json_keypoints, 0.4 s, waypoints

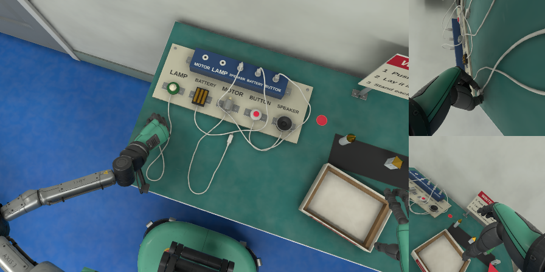R 437 -313 295, 34 6 -94, 93 16 34, 96, tips 15 -12 123, 21 106 124, 4 106 125, -13 107 122, -28 104 102. L 528 278 13, 53 47 -70, -66 75 0, 2, tips 15 -34 124, 16 -59 126, 6 -44 74, -10 -40 66, -21 -39 59. Base. Camera 366 49 994, 17 7 -98, 31 -95 -1
{"right": {"points": [396.5, -320.0, 407.6, 383.4, -322.3, 275.0, 490.7, -303.4, 314.8], "thumb": [14.9, -12.1, 123.1], "index": [21.1, 105.7, 124.2], "middle": [4.0, 106.3, 125.3], "ring": [-12.5, 106.7, 121.6], "little": [-28.1, 104.4, 102.2]}, "left": {"points": [463.8, 221.0, 97.2, 520.5, 286.1, 13.1, 535.2, 269.7, 13.1], "thumb": [14.8, -34.2, 124.3], "index": [15.6, -58.9, 126.0], "middle": [6.1, -43.7, 74.1], "ring": [-9.9, -40.2, 65.8], "little": [-21.4, -39.3, 59.4]}, "base": [0.0, 0.0, 0.000]}

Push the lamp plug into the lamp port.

{"right": {"points": [396.8, -319.7, 407.6, 383.6, -322.1, 275.0, 491.0, -303.2, 314.8], "index": [21.1, 105.6, 124.3], "ring": [-12.6, 106.7, 121.6]}, "left": {"points": [463.7, 222.2, 95.4, 520.5, 286.7, 11.1, 533.8, 271.8, 11.0], "thumb": [17.8, -56.2, 115.3], "index": [19.7, -35.2, 115.8], "middle": [6.2, -43.8, 69.0], "ring": [-9.9, -40.1, 60.5], "little": [-20.9, -39.4, 55.2]}, "base": [0.0, -0.1, 0.000]}
